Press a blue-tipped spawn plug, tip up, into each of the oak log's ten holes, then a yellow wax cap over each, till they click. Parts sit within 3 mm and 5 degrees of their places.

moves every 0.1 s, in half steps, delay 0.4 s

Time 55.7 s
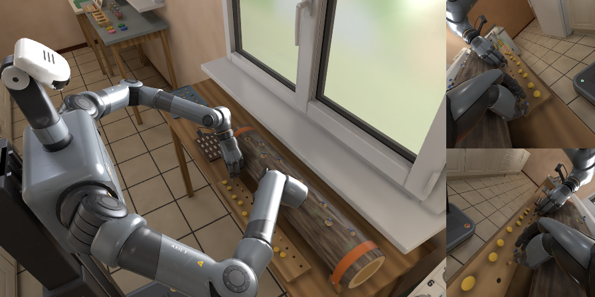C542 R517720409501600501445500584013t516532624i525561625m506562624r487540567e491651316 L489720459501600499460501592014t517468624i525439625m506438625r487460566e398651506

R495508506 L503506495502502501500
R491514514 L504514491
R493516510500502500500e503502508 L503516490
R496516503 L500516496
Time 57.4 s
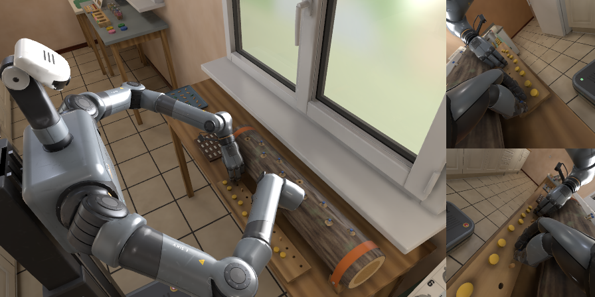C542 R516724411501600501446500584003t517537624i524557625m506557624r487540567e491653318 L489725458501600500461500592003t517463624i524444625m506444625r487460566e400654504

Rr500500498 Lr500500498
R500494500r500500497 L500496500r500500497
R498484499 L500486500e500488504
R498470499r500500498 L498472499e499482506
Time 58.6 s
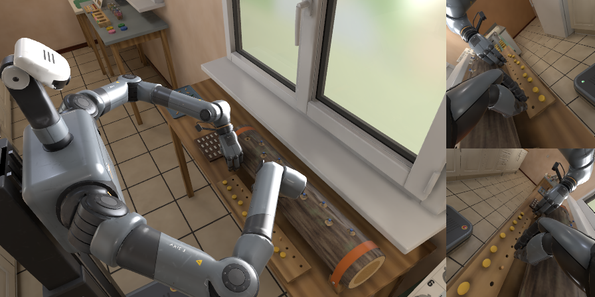C542 R517706410501600501451500587000t517539624i524554625m506555625r487540563e492645313 L489708459502600500456501590000t517462624i524447625m506445625r487460563e397645508

R571456523496536503500 L538446545501464498500
R577468529499538502500 L549460551501464498500e511480501
R576478531500538500500 L551472550498464499500e516486499
R568488529498538499500 L549484542499466497500
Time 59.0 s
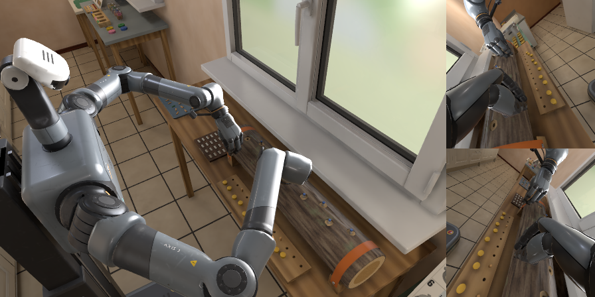C542 R525690411499600499476500597000t517539624i524554625m506555624r487540563e493637312 L491692465503600500434502575000t517462624i524447625m506445625r487460563e391638511

R555502525498536499500 L541502531502466496500
R536514518500530500500 L526514519502472496500
R517520511500516500500 L512520508501484498500
R504518502 L502516501500494500500
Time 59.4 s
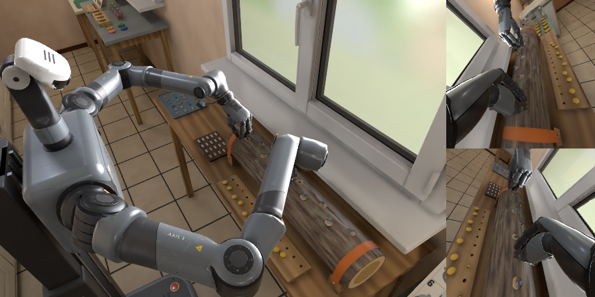C542 R540685417497600499500501600000t517539624i524554625m506555624r487540563e496636318 L501686475504600500418503558000t517462624i524447625m506445625r487460563e393635511

R500510500501502498500 L499508497
L498502499501500498500
R498500499 L498500499
hold
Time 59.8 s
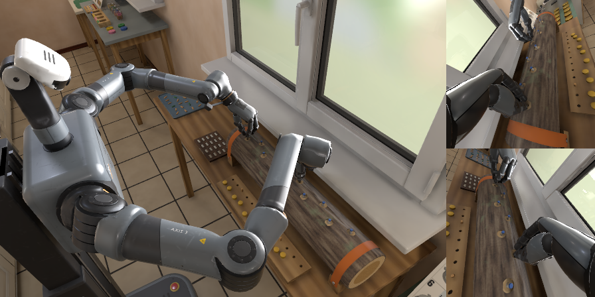C542 R547688420496600499518502598000t517539624i524554625m506555625r487540563e497637323 L506689478504600501410504543000t517462624i524447625m506445625r487460563e395637510

L500500500
R500502500 L500502500
R501504498 L501504498
R498504499 L498504499
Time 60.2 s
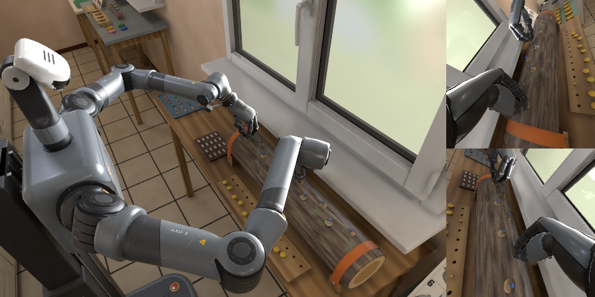C542 R546688420496600499518501598000t517539624i524554625m506555624r487540563e497637323 L506689478505600502410504543000t517462624i524447625m506445625r487460563e395637510

R498504499 L498504499
R499502502 L499502502
hold
R502500501 L502500501
hold
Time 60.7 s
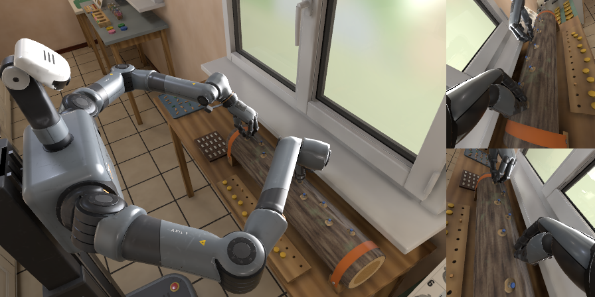C542 R546689420496600499518501598000t517539624i524554625m506555624r487540563e497638322 L506690478505600502410504543000t517462624i524447625m506445625r487460563e395638510

R500500496 L502500496
L499502497
R496502498 L496502498
hold
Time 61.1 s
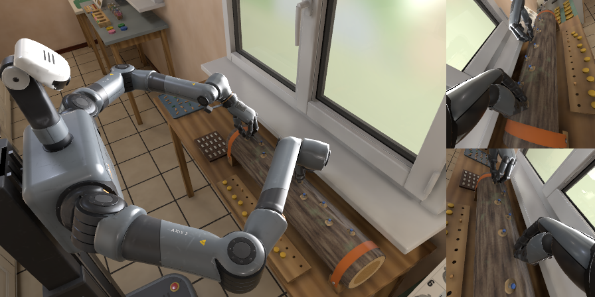C542 R547689420496600499518501598000t517539624i524554625m506555624r487540563e497638323 L506690478505600502410504543000t517462624i524447625m506445625r487460563e395638510

R499502502 L499502502
L501502503
R500502500
hold
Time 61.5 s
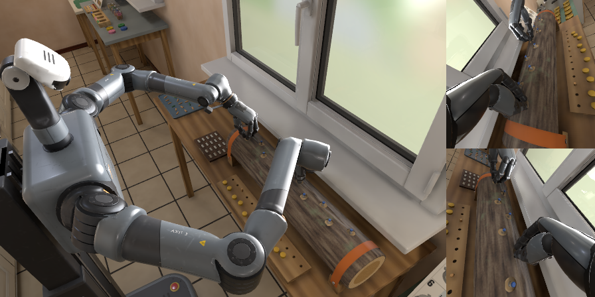C542 R546689420496600499518501598000t517539624i524554625m506555624r487540563e497638322 L506690478505600502410504543000t517462624i524447625m506445625r487460563e395638510

R500500500
hold
R500500500
L499502502
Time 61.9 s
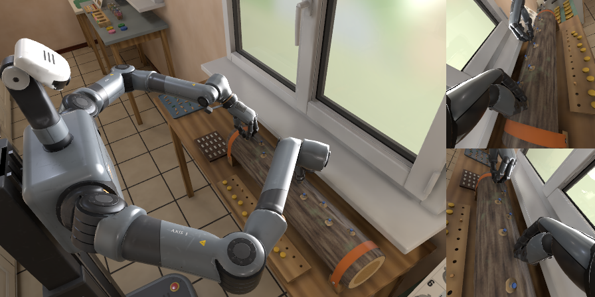C542 R546690420496600499518501598000t517539624i524554625m506555624r487540563e497638322 L506691478505600502410504543000t517462624i524447625m506445625r487460563e395638510

R499502497 L499504502
hold
hold
hold
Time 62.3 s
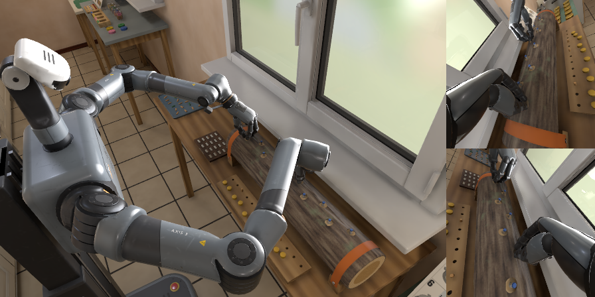C542 R546690420496600499518501598000t517539624i524554625m506555624r487540563e497638322 L506691478505600502410504543000t517462624i524447625m506445625r487460563e395638510

Rt500502499 Lt500499500m500501500
Rt500500499i500501500m500501500r500500501 Lt500501500i500500501m500501500
Rt500497500i500503500m500502500r500500503 Li500499500m500499500
Rt500497500i500504500m500502500 Lt500502500i500498500m500498500
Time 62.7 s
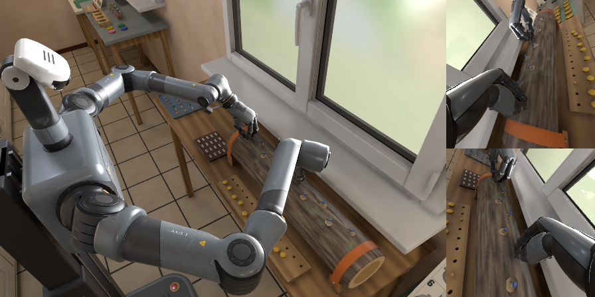C542 R546690419496600499518501598000t517539624i524554625m506555624r487540563e497638322 L506691478505600502410504543000t517462624i524447625m506445625r487460563e395638510

Rt500497500m500502500 Lt500502500i500495500m500497500
Rr500500501 Lt500502500i500500498m500497500
Li501494499m500497500
Lt500500499i501495499m500497500
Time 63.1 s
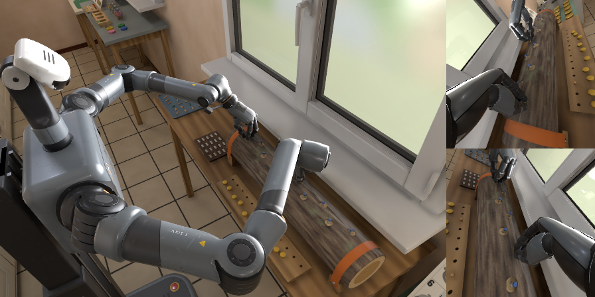C542 R546690419496600499518501598002t517538623i524556625m506557624r487540565e497638322 L506691478505600502410504543001t517463624i524447626m506445625r487460563e395638510

Lt500499500
Li500499500
Rt500498500i500502500m500502500 Lt500502500i500499500m500497500
Lm500496500
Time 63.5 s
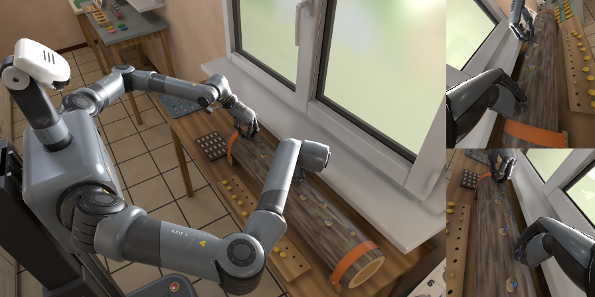C542 R546690419496600499518501598006t517535623i525558625m506558624r487540566e497638322 L506691478505600502410504543005t517465624i524446624m506442625r487460563e395638510

R500494500t500497500i500503500m500503500 L500494500t500503500i500496500r500500501
R500486500 L500486500m500499500r500500502
R500474496 L496474503r500500503
R497464488498502499500 L489462504499498502500t500501500m500501500
R495464469496506500500 L472462511499492506500
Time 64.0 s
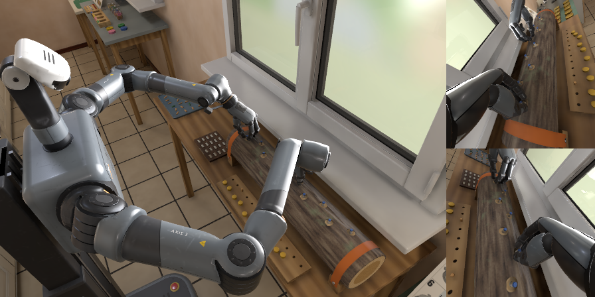C542 R546690419496600499518501598009t517534623i525560625m506560624r487540567e497638322 L506691478505600502410504543010t517466623i525441625m506438624r487460563e395638510

R493478441494514499500 L450476525501482512500
R492490434492520498500e483474447 L441490529501476516500
R493498446490520497500 L450496525501474516500
R496498467492516498500 L470498516502480514500
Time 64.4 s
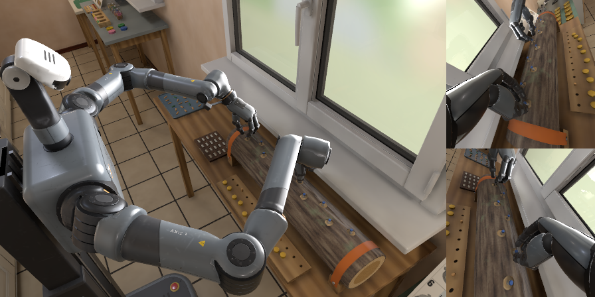C542 R546685418497600499519502598013t517532623i525561625m506561624r487540567e497636321 L505686479505600501410504542013t517467624i525438624m506438624r487460566e394636511

R500502487 L489502508
R504502497497502501500
hold
hold
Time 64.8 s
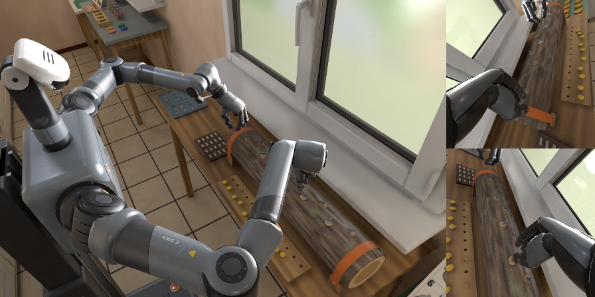C542 R544682405498600493532508594013t517532623i525561625m506561624r487540567e493631310 L493683484494600502404493526013t517468624i525438624m506438624r487460566e386630512

Rt504501500i500505501m500501501 L498498499
Rt527512497i502526502m500512504r500499507 L500498500500498500500
Rt546530486i505553493m500544504r500509533
Rt546546470i507565479m500572490r497550552
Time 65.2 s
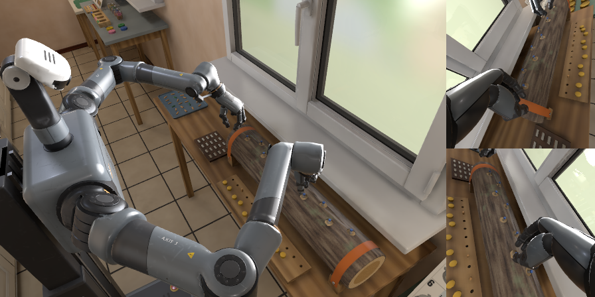C542 R545682404497600491534509594013t517532623i525561625m506561624r487540567e493630310 L492683485491600502403491524013t517468624i525438624m506438624r487460566e386630512

Rt523554458i506554472m500572478r492593531
Rt497546463i504532477r491595498 L498500499
Rt489527478r494560477
Rt494507495i500503497m500503497
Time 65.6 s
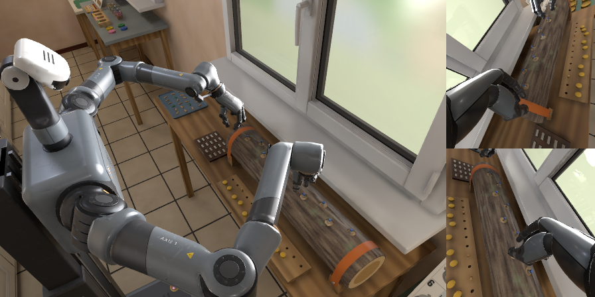C542 R545682404497600491534509594028t553548618i528598624m506588630r487541587e493630310 L492683485491600502403491523013t517468624i525438624m506438624r487460566e386630512

Rt496497505i499492508m500475515r500496503
Rt492489513i498485513m500421513r505447522
Rt483484515i497475519m500397475r509404500
Rt476482513m500422446r508407459
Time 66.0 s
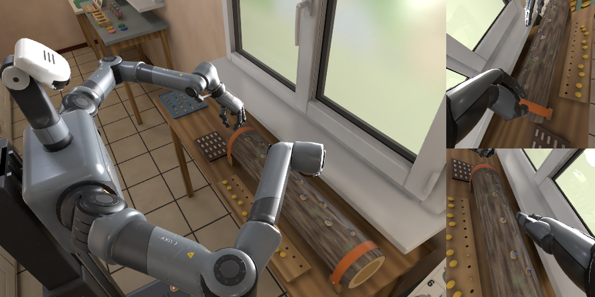C542 R545682404497600491534509594028t562600576i533641598m506648608r478641600e493630310 L492683485491600502403491523013t517468624i525438624m506438624r487460566e386630512

Rt482488506m500468444r504445443
Rt491494502i499491504
Rt497496501r500499487
Rt498498500m500500497r500500494
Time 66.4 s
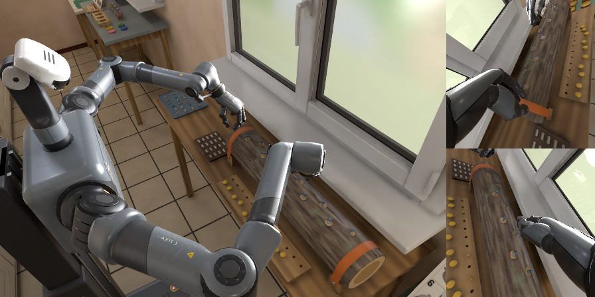C542 R545682404497600491534509594000t554591588i531627611m506572621r483591620e493630310 L492683485491600502403491523013t517468624i525438625m506438624r487460566e386630512

Rt498498501r500501495 Lt504498500i500495501m500499500
Lt527487497i502474502m500487504r500501507
Lt546470485i505448493m500456504r500491533
Lt546454469i507435480m500428491r497451552
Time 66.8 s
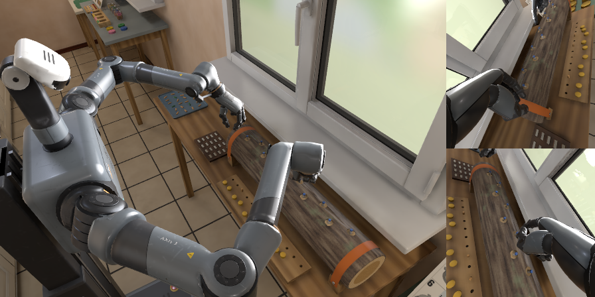C542 R545682404497600491534509594000t537578594i530611620m506540565r487536564e493630310 L492683485491600502403491523013t517468624i525438624m506438624r487460566e386630512

Lt523446458i506447473m500430479r492407532
Lt499456463i504468478r492408501
Lt489474479m500482487
Lt494493495i500497497m500497497
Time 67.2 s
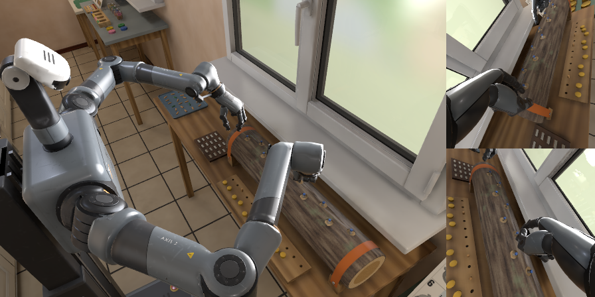C542 R545682404497600491534509594000t535577595i530610620m506540565r487537559e493630310 L492683485491600502403491523028t553451617i528402624m506411630r487459587e386630512

Lt495502506i499506506m500524514r501505504
Lt492511513i498517514m500578512r505553519
Lt482516516i498520516m500602474r508595494
Lt477516512i497522515m500577446r507589454
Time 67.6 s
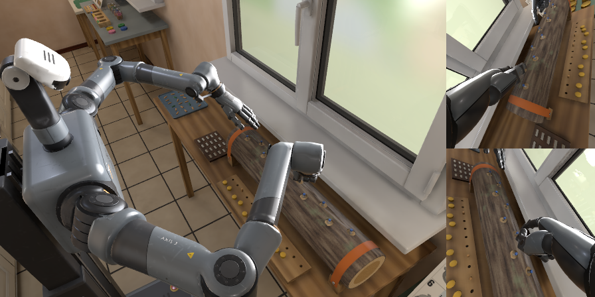C542 R545682404497600491534509594000t535577595i530610620m506540565r487537559e493630310 L492683485491600502403491523028t563401576i533358598m506353608r479362603e386630512

Lt481513507i498516509m500532444r503551443
Lt491507502i499511505
Lt497504502
Lt498502502r500499494
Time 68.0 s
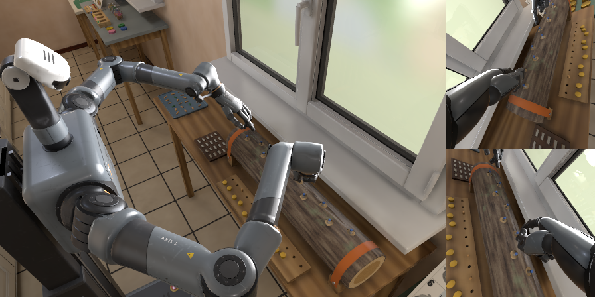C542 R545682404497600491534509594000t535577595i530610620m506540565r487537559e493630310 L492683485491600502403491523000t551412591i531376614m506446608r486435614e386630512

R498506499 L497508501t498501501
R497518496 L496520503t499500499
R495526496 L494526504
R496524498 L497524501t500500499
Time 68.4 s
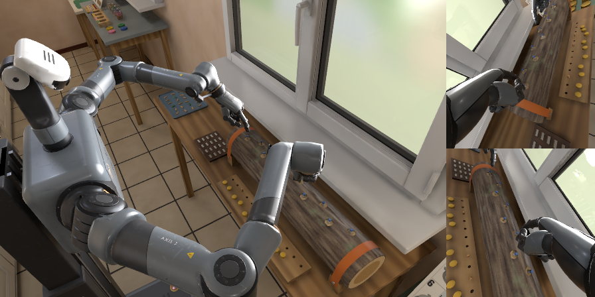C542 R545682404497600491534509594000t535577595i530610620m506540565r487537559e493630310 L492683485491600502403491523000t537422595i530390620m506460565r487464563e386630512

R498522499 L500520500
R500522500 L500522500e500502500
R500524500 L498524499
R501532498 L498530499
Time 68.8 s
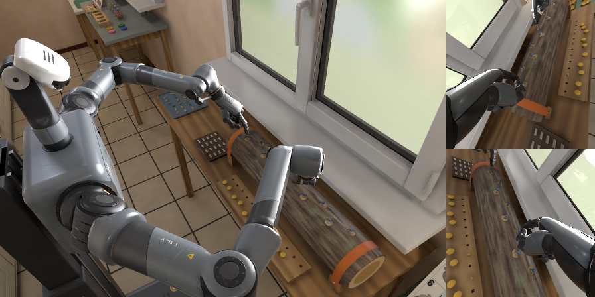C542 R544686404497600491534509594000t535577595i530610620m506540565r487537559e493632309 L491687486491600502403491523000t535422595i530390621m506460565r487463560e385632512

R501536498 L500534500
R501536498i500498501 L501536503
R501536498 L501538503
R503536499 L501536503
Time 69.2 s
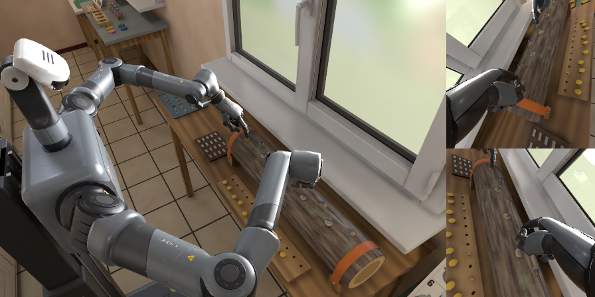C542 R544690404498600492534508594000t535577595i530611620m506540565r487537559e493634309 L491691485492600502403492523000t535422595i530389620m506460565r487463560e385633512

R504536500 L503530504i500504502
Ri500495502 Li500505502
R503514499 L501514503
R504492502i499495503 L503492504i499506503
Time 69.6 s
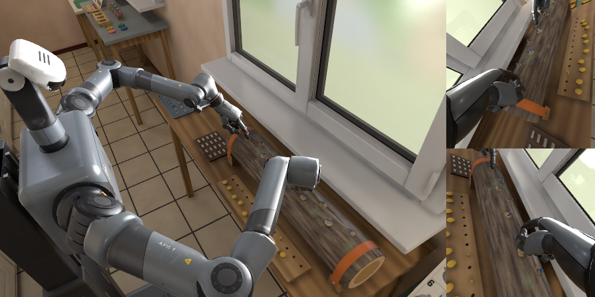C542 R544691404499600495535505594000t535577595i530613619m506540565r487537559e492635308 L491693485495600502403495523000t535422595i530387619m506460565r487463560e385634512

R504470493i499494503 L512470497
R504452473i499494503 L525452485i499506503
R501454452i500499500e484464468 L536454471501502503500i500501500
R499478435i500502499e479466461 L549476459i500498499
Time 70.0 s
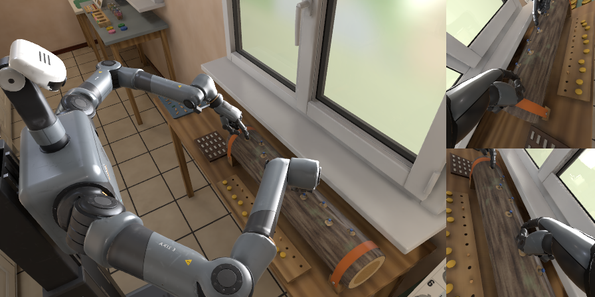C542 R544692404499600495534505594000t535577595i530613619m506540565r487537559e492635309 L491693485496600501403495523000t535422595i530387619m506460565r487463560e384634512

R501502438e476478462 L550500462
R504516455501500503500i500502499e482492473 L539512475
R505514476e488498483 L523512489i500499499
L508508497
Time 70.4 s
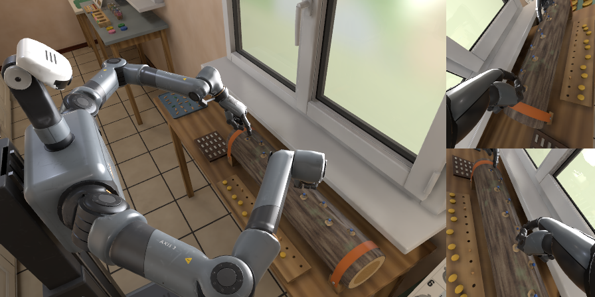C542 R545684397498600492534509594000t535577595i529607622m506540565r487537559e489628303 L497685481492600502403492524000t535423595i529393622m506460565r487463560e394633511

hold
hold
R498500499 L498500499500502500500
hold
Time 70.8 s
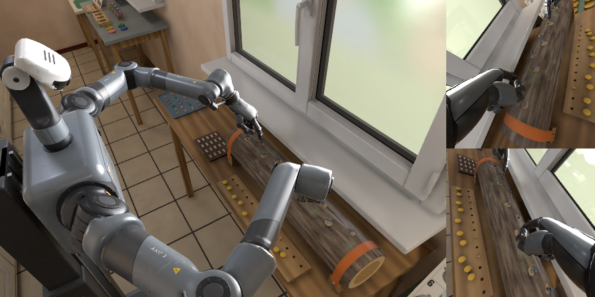C542 R545686388497600492534508594000t535577595i529610621m506540565r487537559e487627299 L505687476491600502403491524000t535423595i529391621m506460565r487463560e400636509

hold
R500506500 L499506502
R499514502 L499514502
R499520502 L500520500
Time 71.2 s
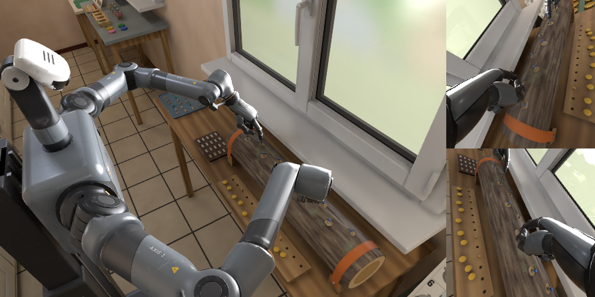C542 R545686388497600492534509594000t535577595i529610621m506540565r487537559e487627299 L504687476491600502404491525000t535423595i529390620m506460565r487463560e400636509

R500524500 L501522498
R498530499 L498528499i500502501
R499536497 L498536499i500502501
R501536498 L500538500
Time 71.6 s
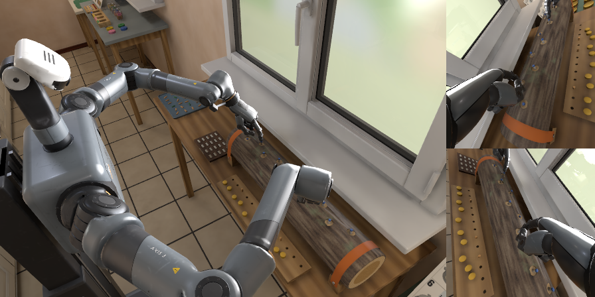C542 R545688389497600492534509594000t535577595i530610621m506540565r487537559e487628299 L504689477491600502404491525000t535423595i530390620m506460565r487463560e400637509

R501538498 L501538503
R503538499 L501538503i500503502
R504538500i500496502 L504536502i500503502
R504530500
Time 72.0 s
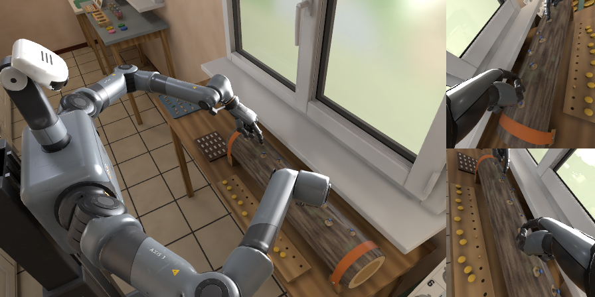C542 R544690389498600494534506594000t535577595i530612620m506540565r487537559e487630299 L504691476494600501403494525000t535423595i530389620m506460565r487463560e399639509

R503526499 L502526501i500504502
R504506500i499495502 L504506502i499505503
R507482499i499494503 L505482498i499506503e513478500
R520462490 L507462481
